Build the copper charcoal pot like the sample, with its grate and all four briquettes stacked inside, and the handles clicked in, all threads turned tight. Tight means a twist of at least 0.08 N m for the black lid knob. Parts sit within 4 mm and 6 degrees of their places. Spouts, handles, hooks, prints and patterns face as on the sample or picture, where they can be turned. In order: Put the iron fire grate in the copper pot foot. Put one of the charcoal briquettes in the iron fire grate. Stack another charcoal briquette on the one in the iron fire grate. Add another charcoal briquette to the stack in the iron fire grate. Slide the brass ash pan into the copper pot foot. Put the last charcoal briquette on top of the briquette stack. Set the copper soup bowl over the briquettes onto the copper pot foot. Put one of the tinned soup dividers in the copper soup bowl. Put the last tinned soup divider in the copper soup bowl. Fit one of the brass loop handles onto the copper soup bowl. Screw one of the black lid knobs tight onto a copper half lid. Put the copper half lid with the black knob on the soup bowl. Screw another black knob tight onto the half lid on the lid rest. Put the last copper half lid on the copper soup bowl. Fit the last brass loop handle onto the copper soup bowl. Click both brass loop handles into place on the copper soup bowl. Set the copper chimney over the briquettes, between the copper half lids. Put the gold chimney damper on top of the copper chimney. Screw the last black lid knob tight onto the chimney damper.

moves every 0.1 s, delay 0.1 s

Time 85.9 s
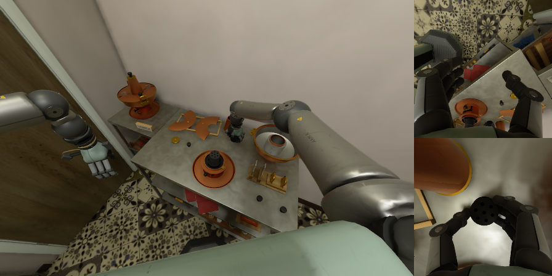C548 R548676408512596525592500460047t500469645i523526646m500534647r477526646e567568331 L400629324500600500466500594074t500547645i523456646m500455647r477455647e369536261 E490548

hold
R500487497
R498475494
R490468483
R481468470
R476466464
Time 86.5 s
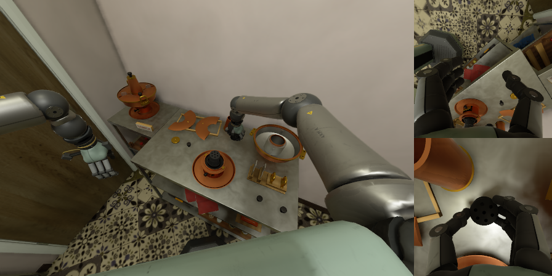C548 R546668405512596525592500460047t500469645i523526646m500534647r477526646e572561331 L400629324500600500466500594074t500547645i523456646m500455647r477455647e369536261 E490548

R475467462
R475467461
R475468461
R475468461
R475468462
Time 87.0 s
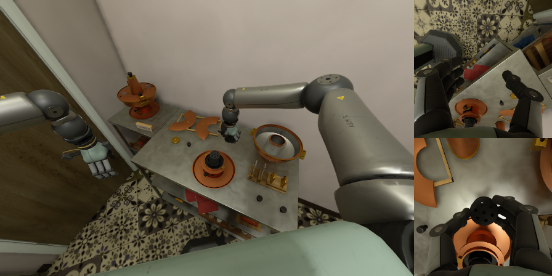C548 R533651385511596526592500460047t500469645i523526646m500534647r477526646e580548331 L400629325500600500466500594074t500547645i523456646m500455647r477455647e369536261 E490548

R474468462e490480500
R474469461e485471499
R473475459e479467498
R473481459e475472498
R476489462e476481499
